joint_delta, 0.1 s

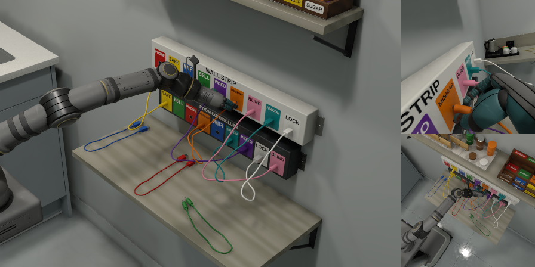R joints 42 57 51 51 84 -47 -43, 707 -307 280, 83 -8 -55, -11 -99 -3, 12, tips 13 22 104, 13 57 106, 5 37 60. Torso joints 574. Base. Camera -403 -1266 1139, 60 58 -55, 71 -70 3

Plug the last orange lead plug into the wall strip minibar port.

R531471488576453538596501t500500500i500499500m500500502 B500500500
